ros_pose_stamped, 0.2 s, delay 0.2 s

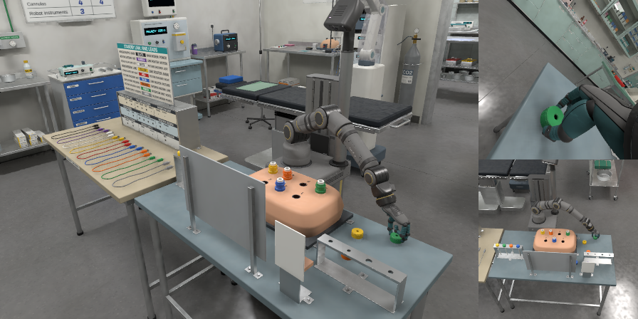R 240 591 17, 0 0 -100, 26 97 0, 21, tips 13 15 104, 13 61 105, 5 37 60. Base. Camera 1272 984 757, -60 -69 -40, -74 67 -4
pose: {position: {x: 0.2400, y: 0.5912, z: 0.0173}, orientation: {x: 0.130, y: 0.992, z: 0.002, w: 0.001}}
gripper: {position: 0.0209}
thumb: {thumb_x: 0.0128, thumb_y: 0.0153, thumb_z: 0.1041}
index: {index_x: 0.0131, index_y: 0.0611, index_z: 0.1052}
middle: {middle_x: 0.0048, middle_y: 0.0366, middle_z: 0.0602}
base: {forward: 0.0000, left: 0.0000, turn_left: 0.000}

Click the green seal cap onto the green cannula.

pose: {position: {x: 0.2479, y: 0.5627, z: 0.0493}, orientation: {x: 0.139, y: 0.990, z: 0.002, w: 0.002}}
gripper: {position: 0.0058}
thumb: {thumb_x: 0.0138, thumb_y: 0.0323, thumb_z: 0.1011}
index: {index_x: 0.0141, index_y: 0.0451, index_z: 0.1011}
middle: {middle_x: 0.0059, middle_y: 0.0367, middle_z: 0.0555}
base: {forward: 0.0000, left: -0.0002, turn_left: 0.000}
